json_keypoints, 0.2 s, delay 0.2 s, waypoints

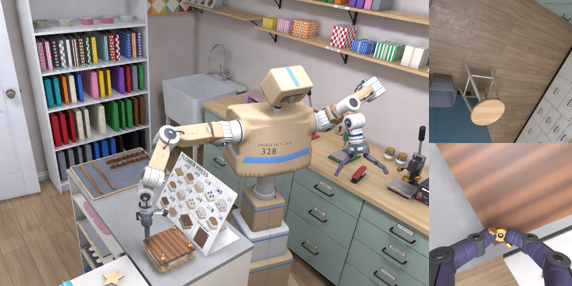R 261 -680 937, 0 1 -100, 98 -20 0, 9, tips 0 -13 145, 0 13 146. L 419 205 1192, 42 7 -91, 68 63 36, 126, tips 0 101 127, 0 -100 130. Base. Camera 1432 -863 2031, -82 32 -48, 34 94 5
{"right": {"points": [261.7, -680.7, 1057.1, 247.0, -677.1, 937.1, 275.8, -682.8, 937.0], "thumb": [0.0, -13.0, 145.4], "index": [0.0, 13.0, 145.7]}, "left": {"points": [369.6, 196.3, 1301.1, 469.4, 251.4, 1219.0, 369.5, 159.1, 1165.7], "thumb": [0.0, 101.1, 127.0], "index": [0.0, -99.9, 130.2]}, "base": [0.0, 0.0, 0.000]}

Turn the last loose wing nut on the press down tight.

{"right": {"points": [262.3, -680.8, 1057.4, 234.9, -674.7, 937.5, 288.9, -685.5, 937.2], "thumb": [0.0, -31.3, 145.8], "index": [0.0, 31.0, 146.1]}, "left": {"points": [370.3, 196.5, 1301.1, 470.3, 251.2, 1218.9, 369.4, 160.1, 1165.4], "thumb": [0.0, 100.6, 126.4], "index": [0.0, -101.9, 128.8]}}
